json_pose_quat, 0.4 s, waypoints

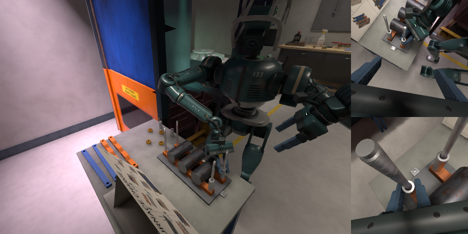R 433 80 804, 42 48 -77, 76 -65 0, 22. L 381 225 1026, 7 -55 -83, -99 -13 0, 110. Base. Camera 925 210 1369, -67 -53 -52, -61 79 -2
{"right": {"position": [0.433, 0.080, 0.804], "rotation": [0.142, -0.855, -0.392, -0.308], "gripper": 0.022}, "left": {"position": [0.381, 0.225, 1.026], "rotation": [0.190, 0.720, -0.631, 0.218], "gripper": 0.110}, "base": [0.000, 0.000, 0.000]}

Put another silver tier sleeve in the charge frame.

{"right": {"position": [0.433, 0.080, 0.800], "rotation": [0.147, -0.855, -0.390, -0.308], "gripper": 0.036}, "left": {"position": [0.382, 0.225, 1.026]}}
